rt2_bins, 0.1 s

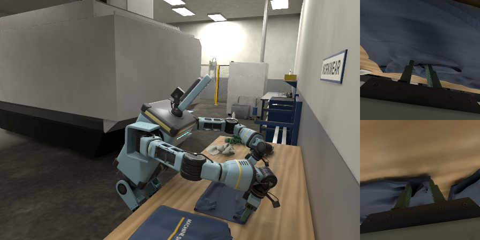R 587 -245 831, -34 -1 -94, 1 -100 1, 44. L 496 237 836, -58 1 -82, -1 -100 0, 32. Base. Camera 690 -1205 1449, -40 89 -20, 91 41 2

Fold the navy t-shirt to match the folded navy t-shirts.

0 128 128 128 128 128 128 171 128 128 128 128 128 128 188 128 128 128
